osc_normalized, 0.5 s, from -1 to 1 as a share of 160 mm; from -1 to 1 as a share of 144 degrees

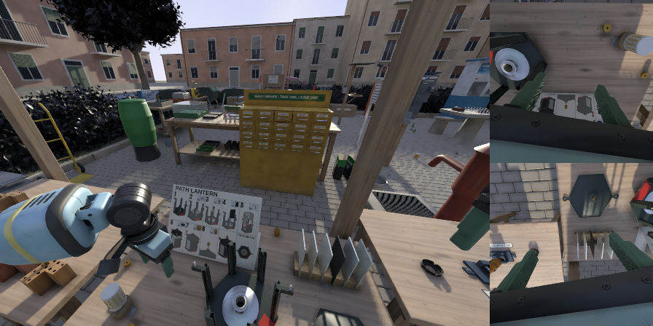R 335 -394 1204, 0 0 -100, 0 100 0, 110. L 399 244 993, 0 -1 -100, 39 92 -1, 76. Base. Camera 150 4 1432, 88 3 -47, 4 -100 0

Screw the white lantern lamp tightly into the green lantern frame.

[0.000, 0.000, 0.000, 0.000, 0.000, 0.000, -1.00, -0.015, 0.743, -0.394, 0.000, 0.000, 0.000, -0.38, 0.000, 0.000, 0.000]
